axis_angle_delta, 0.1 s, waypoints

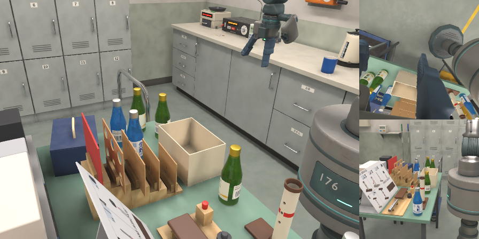R -35 -448 316, 0 0 -100, 0 100 0, 90. Base. Camera 860 234 628, -53 -71 -46, -81 58 3

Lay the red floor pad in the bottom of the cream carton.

position: 0.5 -0.1 0.0; rotation: 0.16 0.98 0.08 0.2
base: 2.1 -1.2 0.1
